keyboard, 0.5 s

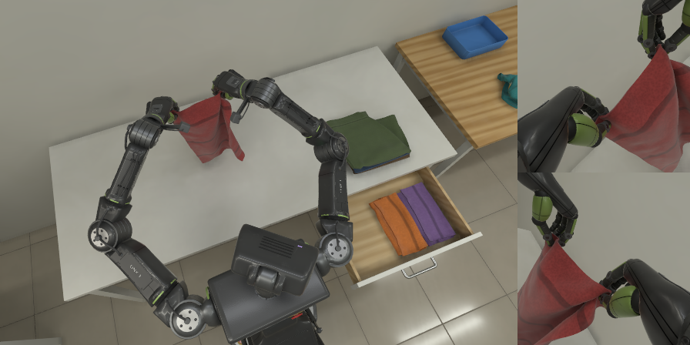R -140 822 672, -29 90 32, -74 -43 52, 0, tips 14 50 120, 23 57 126, 4 58 126, -13 51 121, -28 53 109. L -295 849 613, 6 94 34, 4 34 -94, 0, tips 18 -48 121, 23 -58 125, 5 -54 123, -12 -52 121, -28 -54 109. Base. Camera 2066, -2 90 43, 100 2 0

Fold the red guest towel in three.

R> a9 f3 w39 i1 e13 L> a15 r18 w35 i4 q5 j9
